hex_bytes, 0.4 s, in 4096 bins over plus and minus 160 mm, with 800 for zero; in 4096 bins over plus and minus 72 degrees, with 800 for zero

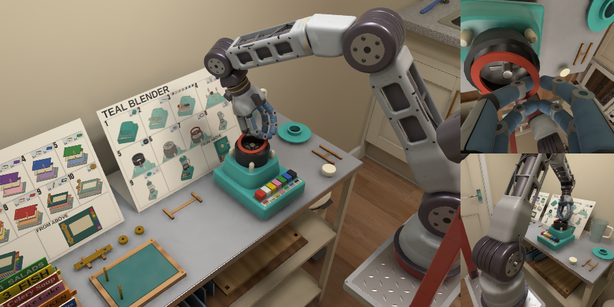R 117 743 1006, 49 87 -7, 63 -30 71, 4, tips 18 -10 146, 18 10 147, -18 8 145, -18 -7 145. Base. Camera 924, 2 63 77, 100 -2 0

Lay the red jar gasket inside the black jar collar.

8167F78127F98047F3FFF800800800800800800800800800800800800800800800
